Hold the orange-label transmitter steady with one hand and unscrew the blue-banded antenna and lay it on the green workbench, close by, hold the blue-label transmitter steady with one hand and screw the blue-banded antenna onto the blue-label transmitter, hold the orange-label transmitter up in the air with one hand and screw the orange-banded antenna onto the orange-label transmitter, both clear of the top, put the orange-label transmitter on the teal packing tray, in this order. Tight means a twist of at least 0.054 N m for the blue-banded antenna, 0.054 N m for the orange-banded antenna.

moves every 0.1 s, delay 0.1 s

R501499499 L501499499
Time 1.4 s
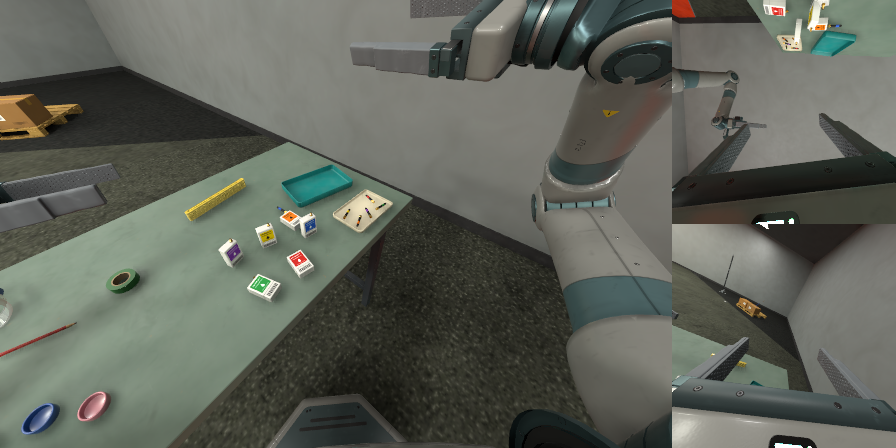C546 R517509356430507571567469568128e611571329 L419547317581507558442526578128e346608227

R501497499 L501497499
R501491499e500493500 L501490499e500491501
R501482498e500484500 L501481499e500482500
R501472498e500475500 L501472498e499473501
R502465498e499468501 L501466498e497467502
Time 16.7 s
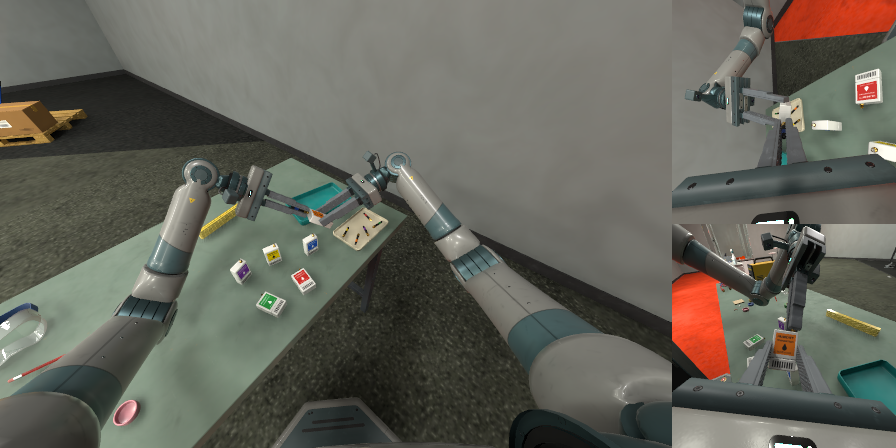C546 R487615367416540464470521593044e584615321 L479610368582556514464568436008e395624297

L501499499436457489500
L501499499436457489500
L501499499438458489500e512506502
L501499499452467491500
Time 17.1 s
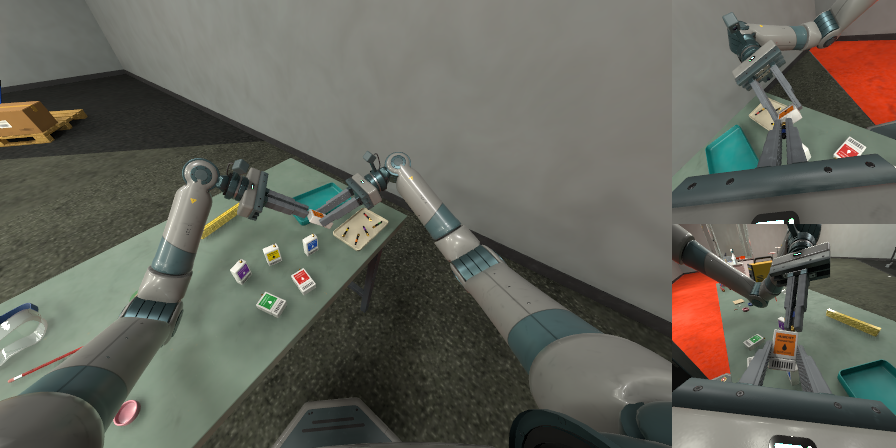C546 R487615367416540464470521593044e584615321 L479610368582556514511509401008e398625297

L501499499471480495510
L501498499487491497508
hold
hold
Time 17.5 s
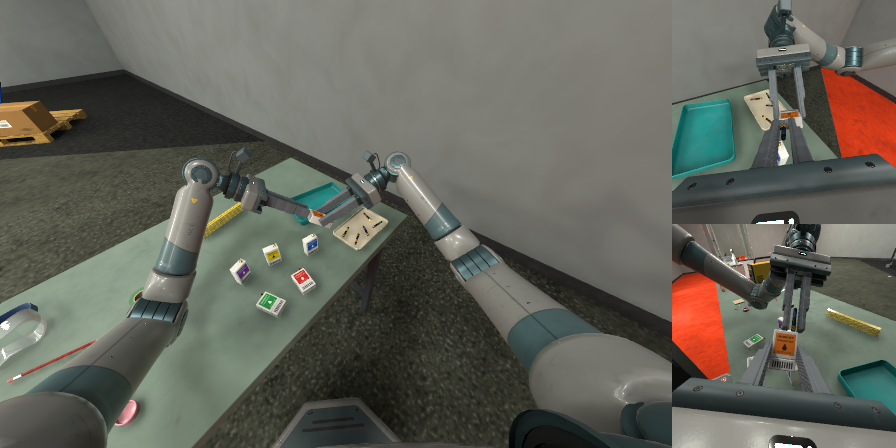C546 R487615367416540464470521593044e584615321 L479610368582555514532475409016e400626297

hold
hold
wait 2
L499499498520513504500
L498498498539526507500e486491500
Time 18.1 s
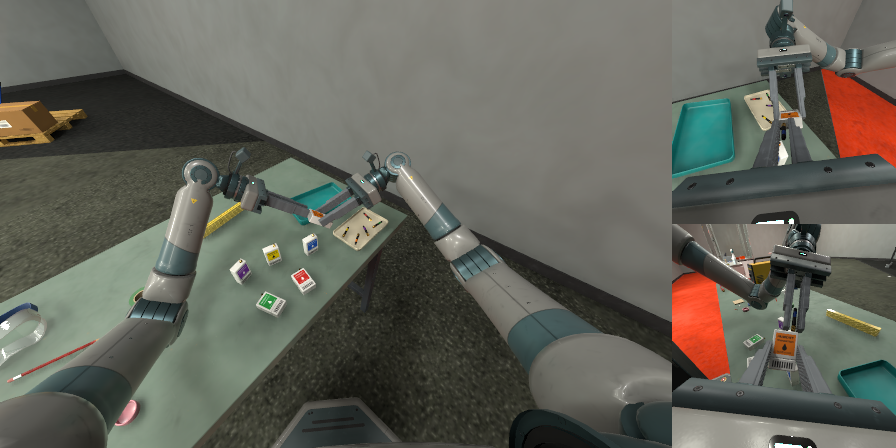C546 R487615367416540464470521593044e584615321 L479610368582555514532475409016e401626297

L497497498554537510500e477486500
L496497498560541511500
L496497499563542511500
L497497498564543511500
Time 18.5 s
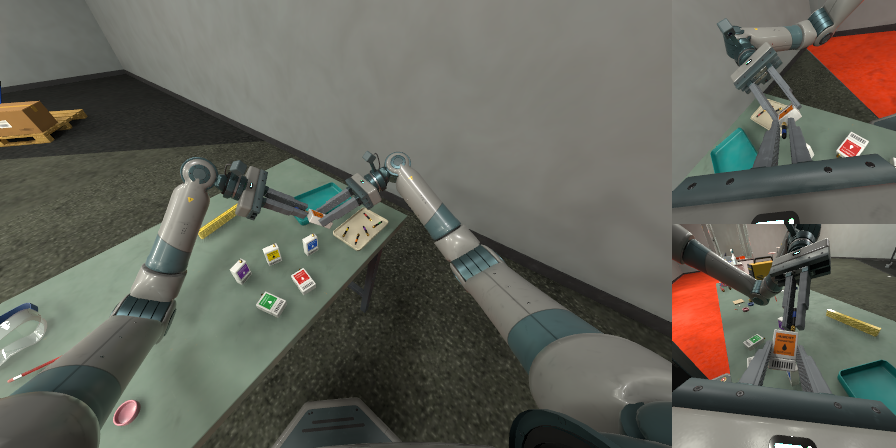C546 R487615367416540464470521593044e584615321 L478610368582556514494532405016e395623297

L497497498564543511500
L497497498564543511500
L497497498564543511500e496496501
L497497498564543511500
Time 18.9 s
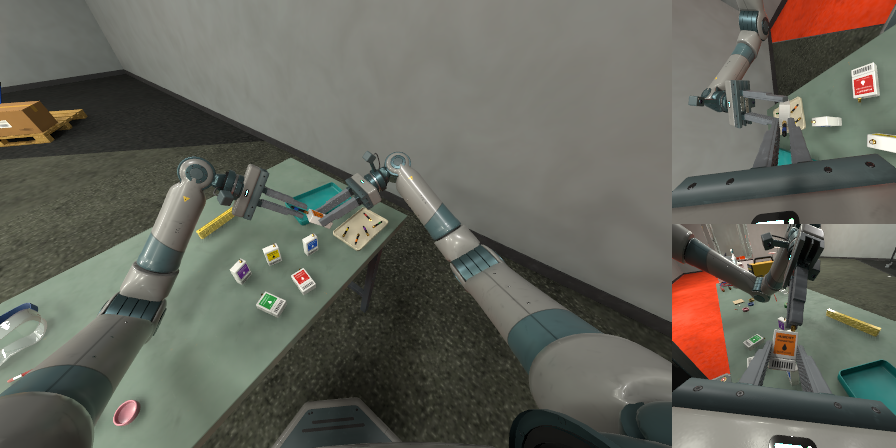C546 R487615367416540464470521593044e584615321 L477609368582556514453579460016e391621297

L497497498563543511500
L497497499563543511500
L497497499564544511500
L497497498564544511500e498497501
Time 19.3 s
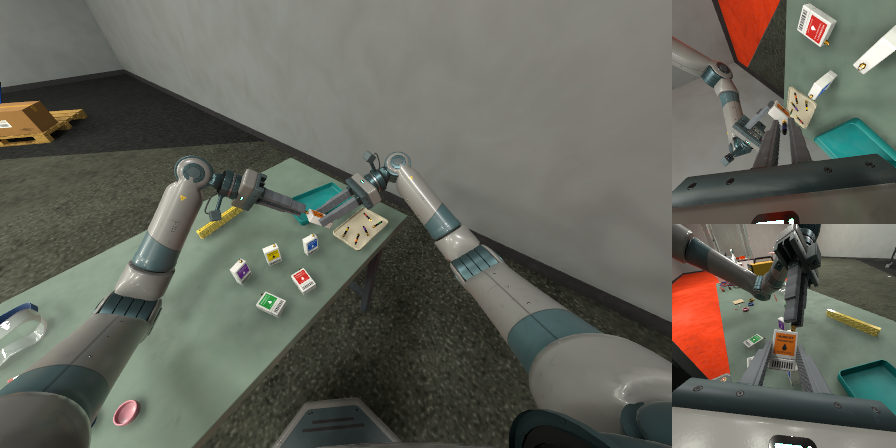C546 R487615367416540464470521593044e584615321 L476608368582556514444572542016e389620297

L497497498564544511500
L497497498563543511500
L497497498563543511500
L497497498564543511500
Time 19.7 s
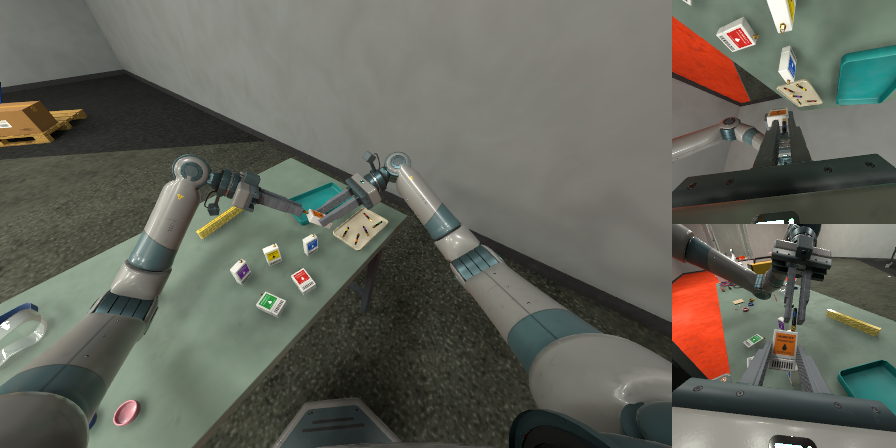C546 R487615367416540464470521593044e584615321 L475608368582556513474516595016e387619297

L497497498564544511500e499498501
L497497498564544511500
L498497498563544511500
L497497499563543510500
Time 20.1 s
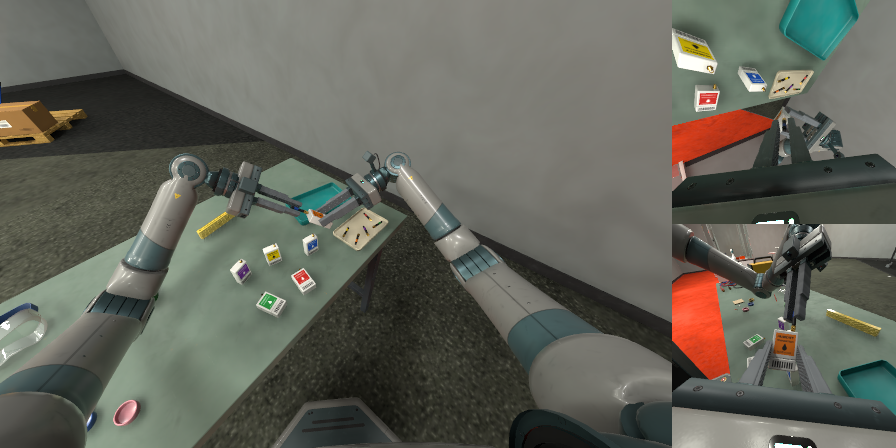C546 R487615367416540464470521593044e584615321 L474607367582556513522448583016e386618296

L497497499563543510500
L497497498564543511500e499498501
L497497498563543511500
L498498498548533509500
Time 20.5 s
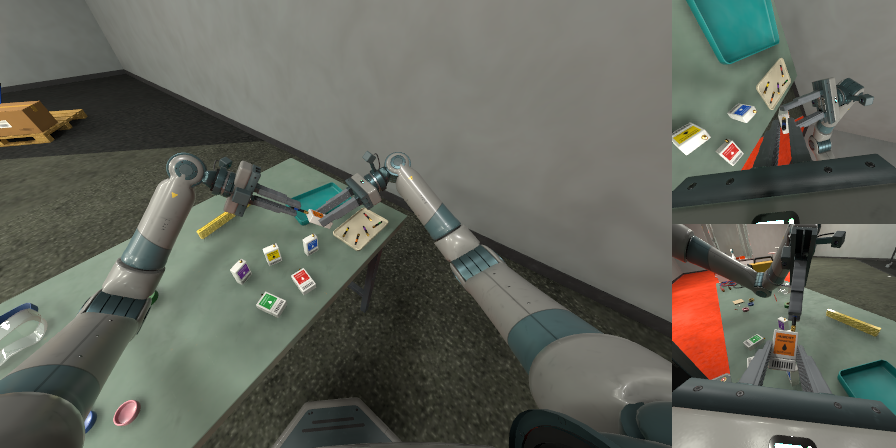C546 R487615367416540464470521593044e584615321 L473607367582556513554417514016e385617296

L499498499529520505484
hold
hold
hold
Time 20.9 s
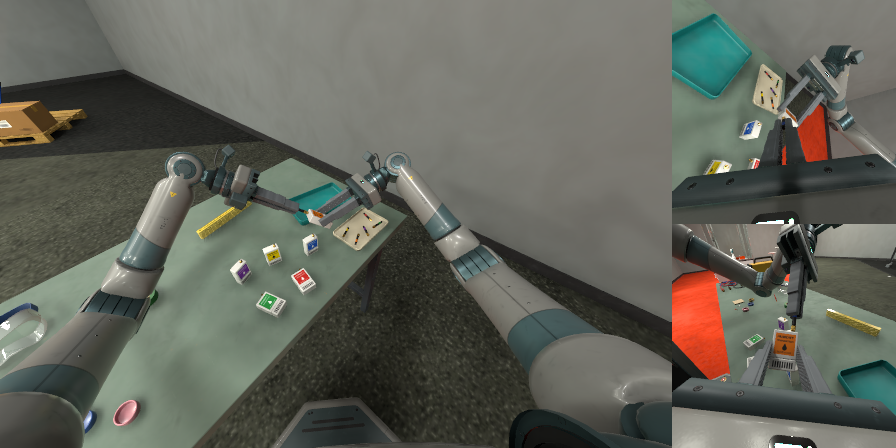C546 R487615367416540464470521593044e584615321 L472606367582556513557422474006e384617296

L500499499499499500500
L500499499484489498500
L500499499465476494500
L500499499450466492500e503502501
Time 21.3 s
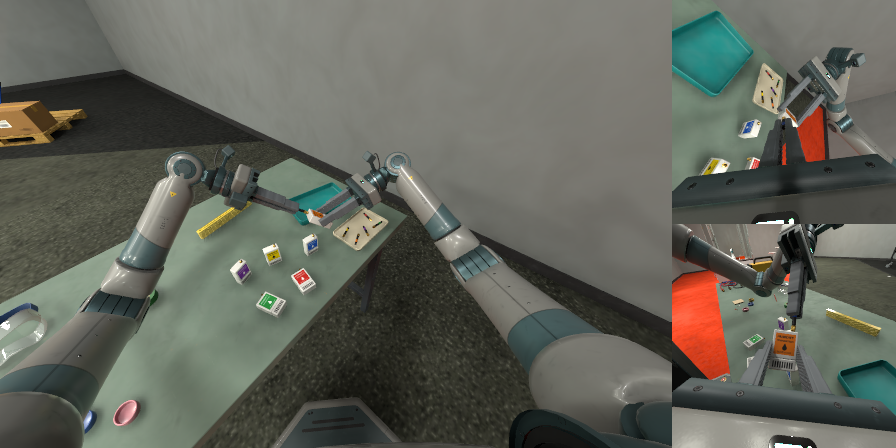C546 R487615367416540464470521593044e584615321 L472606367582556513558420483006e384616296

L500499499442460490500
L500499499439458490500
L500499499437457490500
L500499499436457490500e503501502
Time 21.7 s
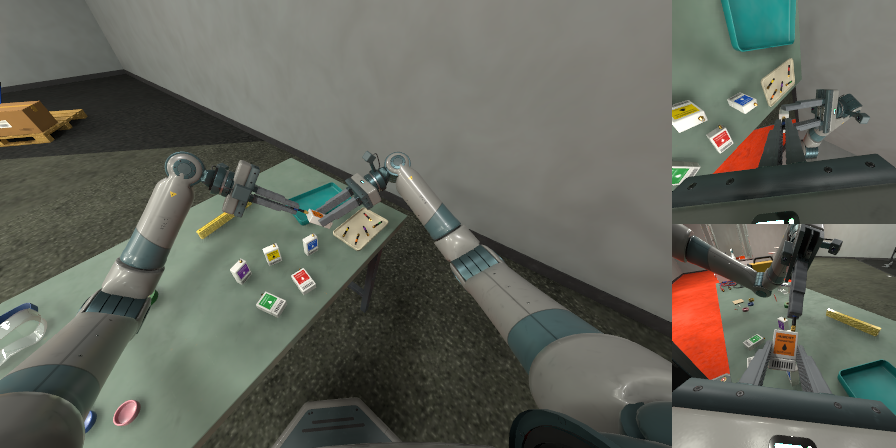C546 R487615367416540464471522593044e584615321 L472606367582556513541427555006e385617296

L500499499436456490500
L500499499436456490500
L501499499437457490500
L500499499437457490500e503501501
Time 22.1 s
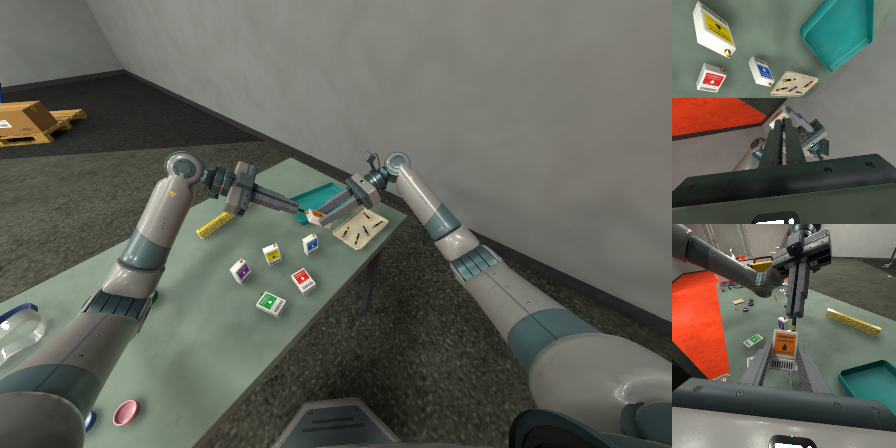C546 R486615367416540464470522593044e584615321 L472606367582556513496483598006e385617296

L500499498437457490500
L500500498436457490500
L501500498436457490500
L501500498436457490500e503501502
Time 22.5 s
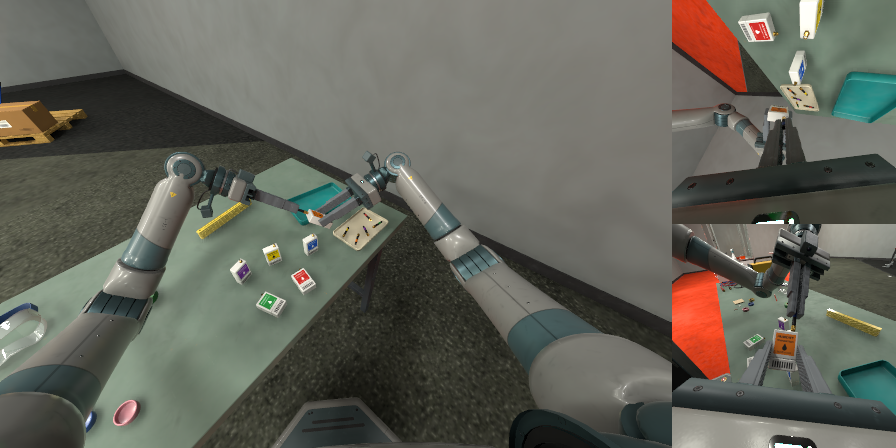C546 R487615366416540464470522593044e584615321 L472606367582555513454550574006e385617296

L501499498436457490500
L501499498436457489500
L501499498436457489500
L500499498436457489500e504501502
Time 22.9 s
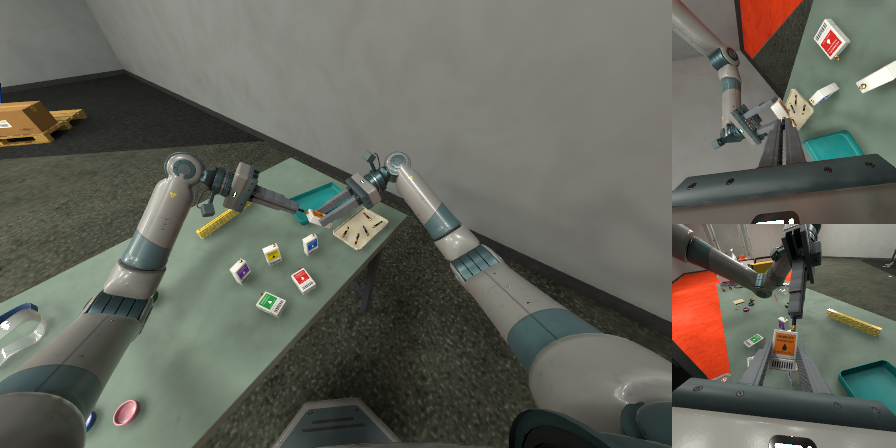C546 R487615366416540464470522593044e584615321 L472606367582556514444583498006e385617296

L500499498436457489500
L501499498436457489500
L501499498436457489500
L501499498436458489500
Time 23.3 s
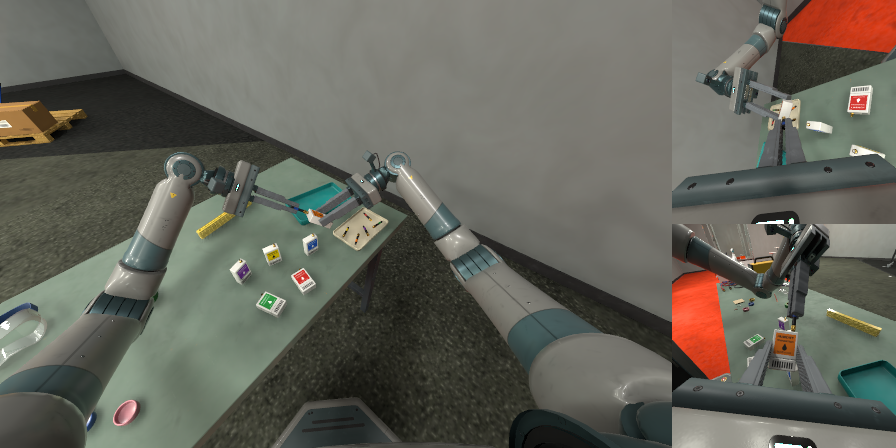C546 R487615367416540464470521593044e584614321 L472606367582556514473559424006e386618296

L501499498436458489500e505501503
L501499499436458489500
L501499499448465491500
L501499499467478494510
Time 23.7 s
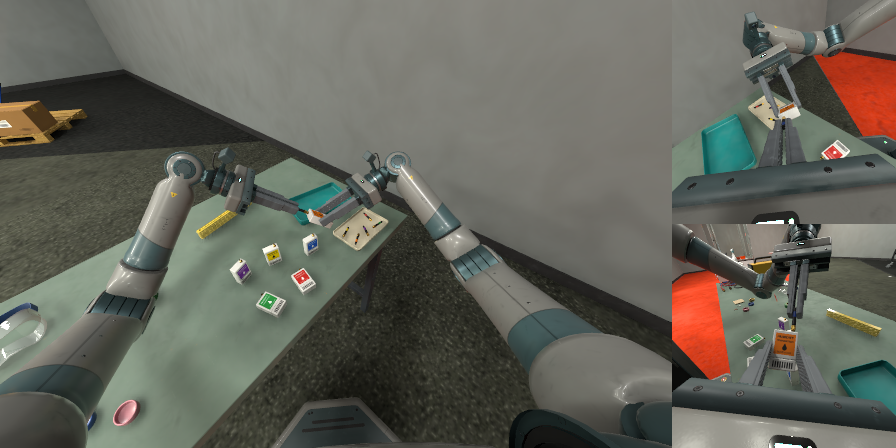C546 R487615367416540464470521593044e584615321 L472606367582556513519495402006e386618296

hold
hold
hold
hold
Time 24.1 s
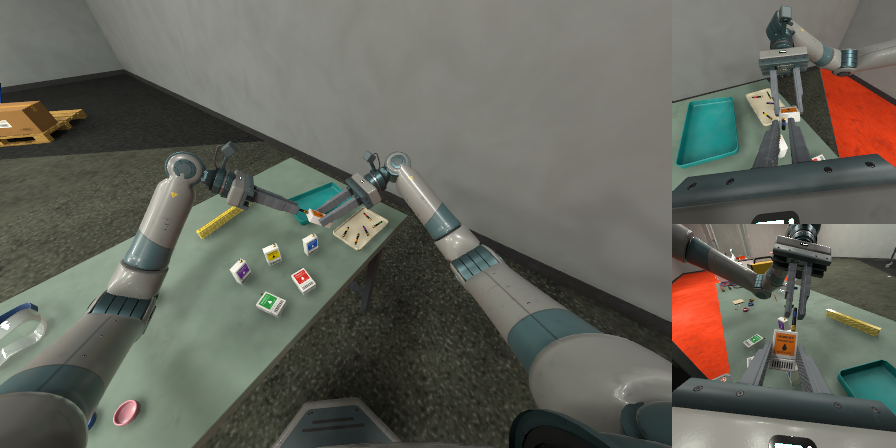C546 R487615367416540464470521593044e584615321 L472606367582556513532474409016e387618296

hold
L500499499520513504500
L500499499539526507500
L500498499555537509500e501499501
L500498498560541510500
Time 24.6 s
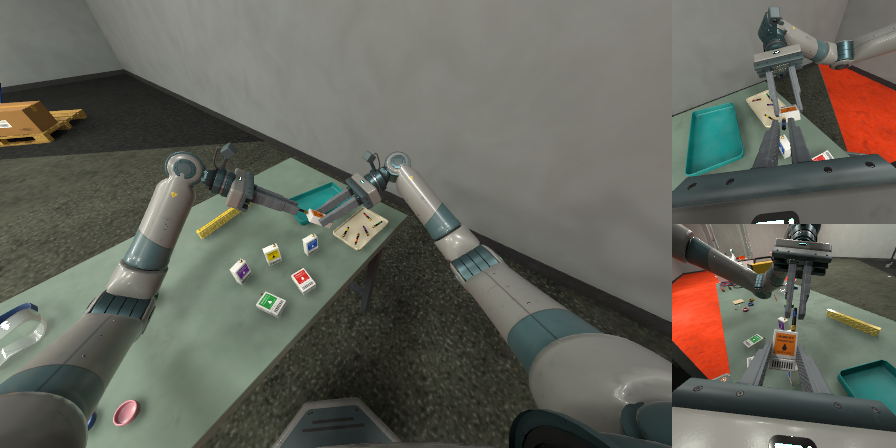C546 R487615367416540464470521593044e584615321 L472606367582556513522491403016e386618296

L500499498563542510500
L500499499563543511500
L500499499564543511500e501500501
L500498499564543511500
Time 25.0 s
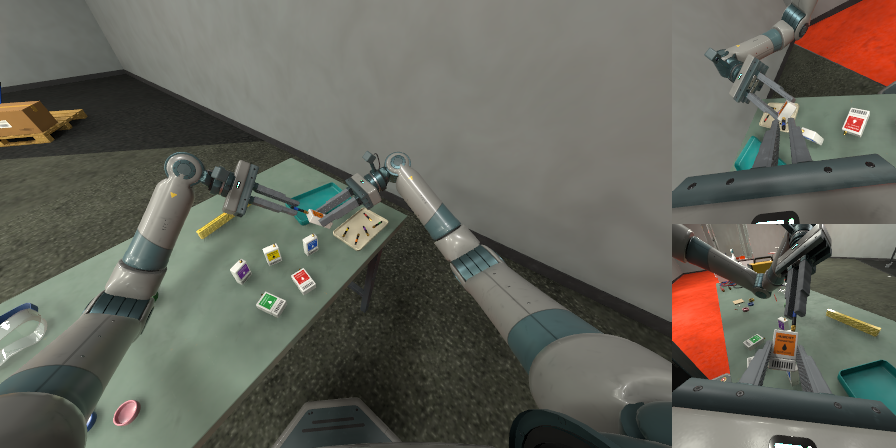C546 R487615367416540464470521593044e584615321 L472606367582556513477554419016e386618296

L501499499564543510500
L501499499564543510500
L501499499564543510500
L500499499564543511500e501500501
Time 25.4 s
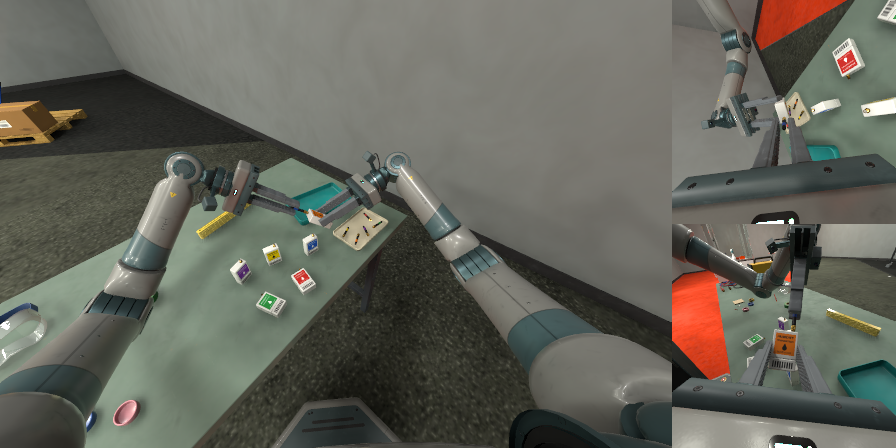C546 R487615367416540464470521593044e584615321 L472606367582556513445583490016e385618296

L500499499564543511500
L500498499564543511500
L501499499564543511500
L500499499564543510500e502500501
